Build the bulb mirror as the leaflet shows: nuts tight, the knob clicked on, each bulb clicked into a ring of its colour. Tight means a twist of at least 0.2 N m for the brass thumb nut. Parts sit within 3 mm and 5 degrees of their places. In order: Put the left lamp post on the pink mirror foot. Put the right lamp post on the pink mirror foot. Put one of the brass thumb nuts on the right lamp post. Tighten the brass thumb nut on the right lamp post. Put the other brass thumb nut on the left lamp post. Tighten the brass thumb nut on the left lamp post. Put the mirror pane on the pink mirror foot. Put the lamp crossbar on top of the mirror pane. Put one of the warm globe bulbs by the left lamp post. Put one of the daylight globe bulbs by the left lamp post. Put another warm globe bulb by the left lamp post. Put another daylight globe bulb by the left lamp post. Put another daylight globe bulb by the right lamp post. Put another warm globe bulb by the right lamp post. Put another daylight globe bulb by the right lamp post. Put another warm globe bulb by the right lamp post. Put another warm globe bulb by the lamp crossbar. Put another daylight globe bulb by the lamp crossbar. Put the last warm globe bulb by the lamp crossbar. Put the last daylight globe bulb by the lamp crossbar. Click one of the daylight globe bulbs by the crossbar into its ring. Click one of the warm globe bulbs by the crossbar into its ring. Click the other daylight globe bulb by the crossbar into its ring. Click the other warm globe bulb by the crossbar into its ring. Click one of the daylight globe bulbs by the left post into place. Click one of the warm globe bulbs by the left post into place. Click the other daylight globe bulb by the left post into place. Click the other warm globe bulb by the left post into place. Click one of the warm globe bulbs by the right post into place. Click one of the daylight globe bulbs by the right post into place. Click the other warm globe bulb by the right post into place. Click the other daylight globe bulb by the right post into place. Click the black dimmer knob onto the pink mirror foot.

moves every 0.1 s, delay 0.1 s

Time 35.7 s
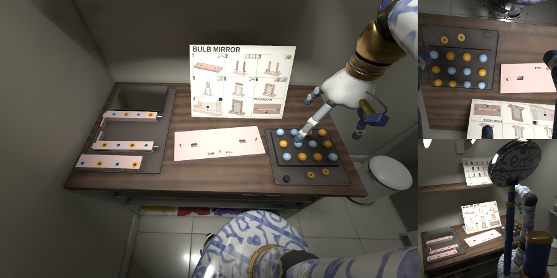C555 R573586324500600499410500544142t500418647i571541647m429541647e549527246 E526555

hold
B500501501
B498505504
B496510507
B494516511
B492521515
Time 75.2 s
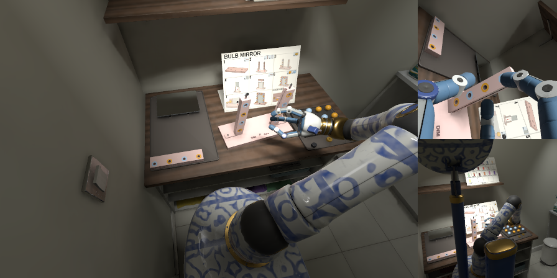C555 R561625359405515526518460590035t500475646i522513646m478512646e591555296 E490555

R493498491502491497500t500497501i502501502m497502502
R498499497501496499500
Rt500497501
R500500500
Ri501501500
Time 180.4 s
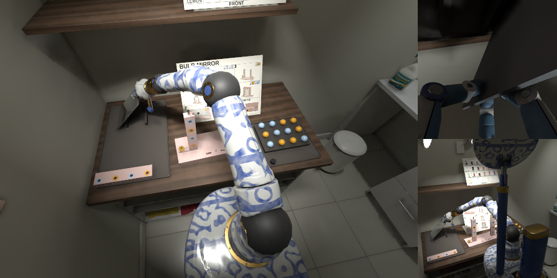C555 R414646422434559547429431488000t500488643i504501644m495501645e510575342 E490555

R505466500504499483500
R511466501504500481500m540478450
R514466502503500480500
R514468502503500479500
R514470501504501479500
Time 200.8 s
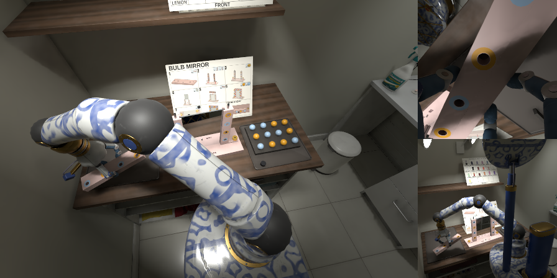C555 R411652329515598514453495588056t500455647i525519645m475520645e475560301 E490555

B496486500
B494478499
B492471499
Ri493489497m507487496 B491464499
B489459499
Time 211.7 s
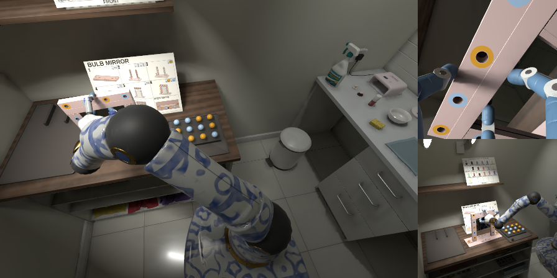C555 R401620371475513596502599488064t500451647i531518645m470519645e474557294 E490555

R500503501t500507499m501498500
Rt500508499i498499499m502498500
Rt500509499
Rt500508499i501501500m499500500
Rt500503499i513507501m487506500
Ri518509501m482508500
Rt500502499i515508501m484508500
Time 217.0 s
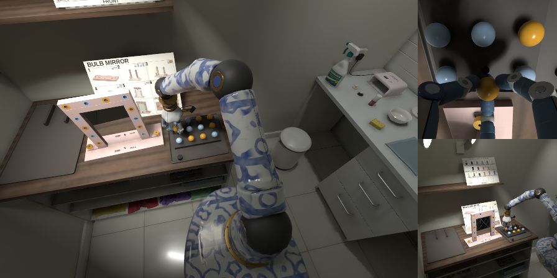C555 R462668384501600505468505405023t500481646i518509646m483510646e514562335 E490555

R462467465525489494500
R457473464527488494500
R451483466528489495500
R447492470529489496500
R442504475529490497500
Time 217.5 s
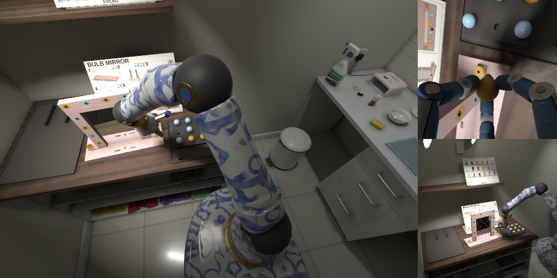C555 R442652369505587548489549413022t500481646i517510646m483509646e497547310 E490555

R440513480529491498500
R438521483530491499500
R438527485531491501500i489492494m514493493e440560476
R439532485531490503500
R442533486529490504500
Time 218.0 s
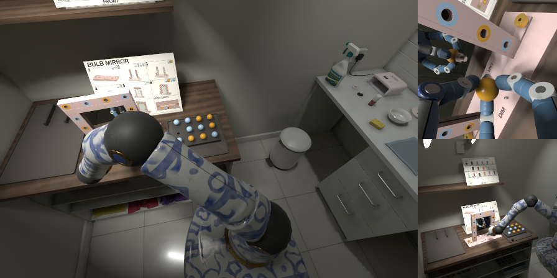C555 R410658360495550586503586450022t500481646i517510646m483509646e467566295 E490555

R447530485528490504500
R454527485526490504500
R467520488520491504500
R479513492513494503500i487494494m513492493
R491507497507497502500
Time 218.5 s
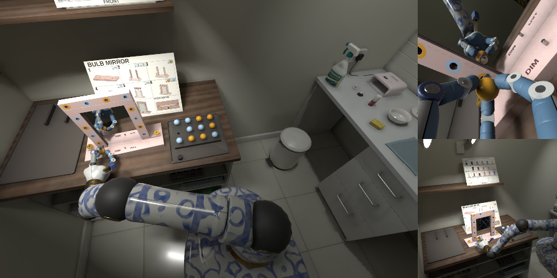C555 R383670352477506597501600494022t500481646i518509646m484510646e451605282 E490555

hold
hold
hold
hold
hold
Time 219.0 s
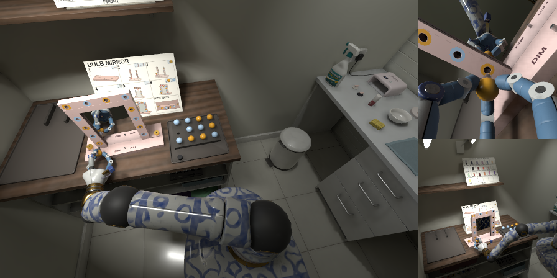C555 R381672351475500597500600500022t500481646i517510646m484510646e450611280 E490555

R501500501
hold
R500500501
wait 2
Rm512491493
R500500502
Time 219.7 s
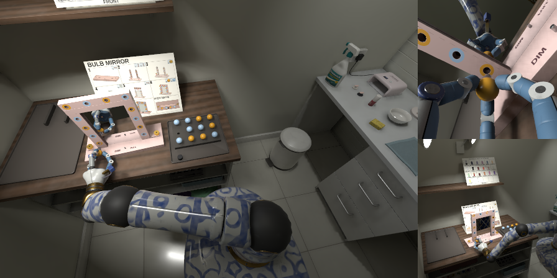C555 R381672352475500597500600500022t500481646i517510646m484510646e450611280 E490555

R499500506501499500500
R498499511502499500500
R497499513502499501500i489493495m513494494
R497500513502499501500
R497500510
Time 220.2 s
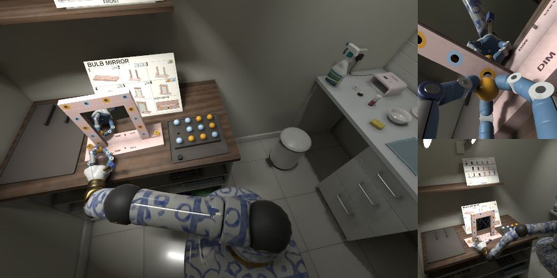C555 R380672356473498596499600502022t500481646i517510646m483509646e450613282 E490555

R498499508
R498499506
R499500504
hold
hold
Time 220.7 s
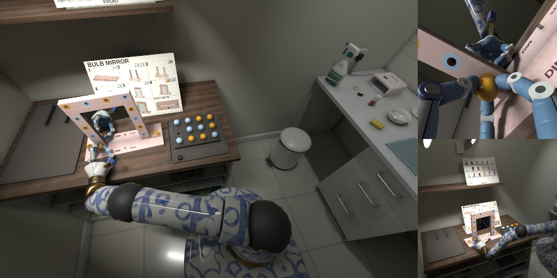C555 R379672360473497596499600503022t500481646i518509646m484509646e451616284 E490555

Rt500508497i490494496m509494496
Rt500503499i497498499m503498499
Rt500499500i501500500m499500500
Rt500499500i501501500m499501500
Rt500498500i502501500m499501500
Rt500498500i502501500m498501500
Rt500495500i504503500m495503500
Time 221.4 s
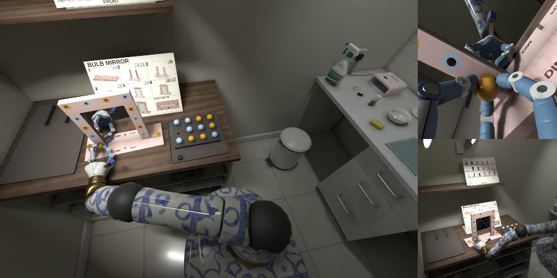C555 R379672360473497596499600503027t500478647i520510646m482510646e451616284 E490555

hold
hold
Rt500498500
hold
R502500495
R504499490499501500500
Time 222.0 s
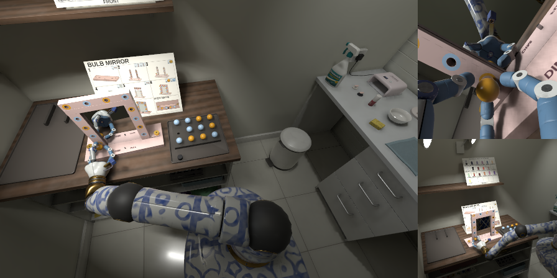C555 R379672360473497596499600503037t500473647i523513647m477513646e451616284 E490555

R512495484497503499500
R522491482493506498500
R535485485487511496500
R546479492481515495500e511435511
R553475499477517495500e521429521
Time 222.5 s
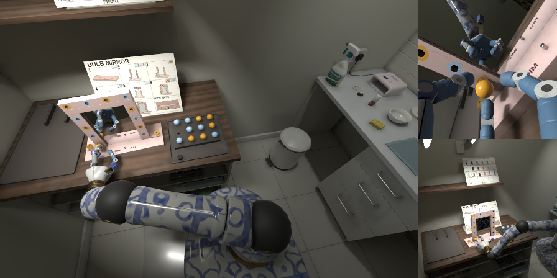C555 R388669352481508598502600493037t500473647i523513647m477513646e451601281 E490555

R556474506475518495500e529432527
R555474513473517495500
R553476520472516497500
R553478527471514500500
R553479532470513503500
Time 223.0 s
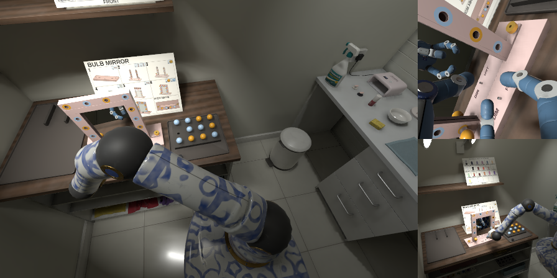C555 R417657356510550586501586449037t500473647i523513647m477513646e467567295 E490555

R555481536470511506500
R555485537471509509500
R553492538471508510500
R548500540472506510500
R540511545474506510500
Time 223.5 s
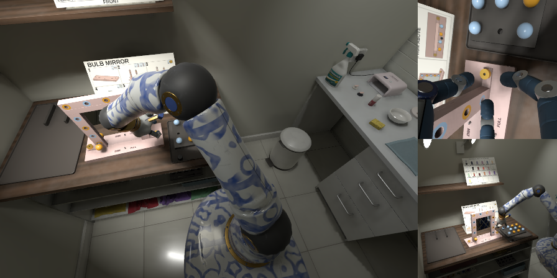C555 R445651373514588546481548414037t500473647i523513647m477513646e496550313 E490555

R533520549476506509500
R524527550479505508500
R516528547483505507500
R510523535489504505500
R506516522494502503500
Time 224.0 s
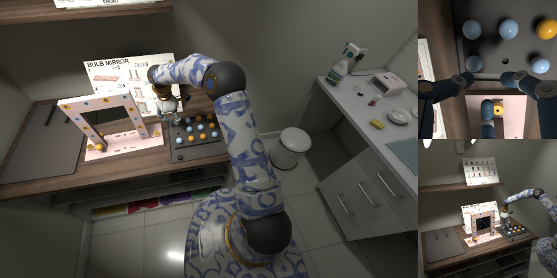C555 R460662395503600506467506406038t500473647i523513647m477513646e511568338 E490555

R502507510
hold
hold
hold
R500500500500501500500
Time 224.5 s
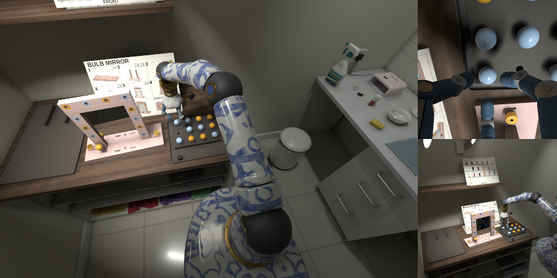C555 R462666401500600500466500406038t500473647i523513647m477513646e511576343 E490555

hold
R500503500
R500510500
R499517500
R499520499
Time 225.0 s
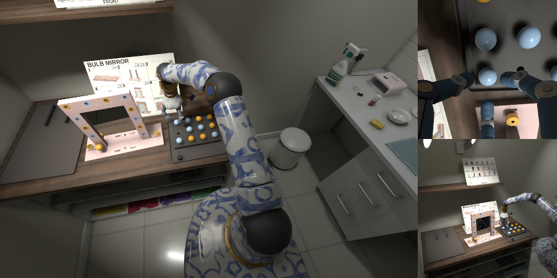C555 R461668401500600500465500406038t500473647i523513647m477513646e511577343 E490555

R499517500t500505500i496498500m504498500
R500513500
R500508500t500505500i496498500m504498500
Rt500505500i496498500m504498500
Rt500505500i496498500m504498500
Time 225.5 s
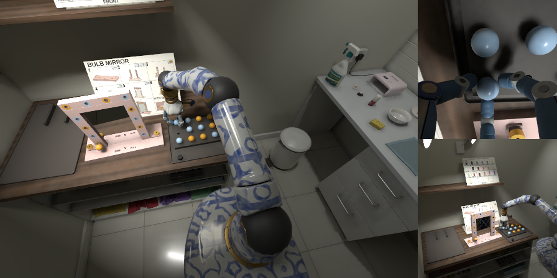C555 R461676401500600500465500406029t500478647i520511647m480511646e510581344 E490555

Rt500505500i496498500m504498500
Rt500503498i496498498m503498498
Rt500506496i491495495m508495495
Rt500510495i487492493m513492493
Ri487492493m513492493
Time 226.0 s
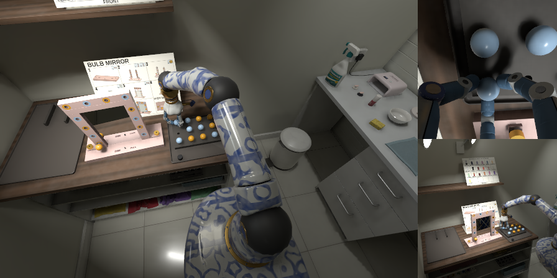C555 R461676401500600500465500406025t500480646i518511647m482511646e510581344 E490555

Rt500510496
hold
hold
R500494499
R500488498
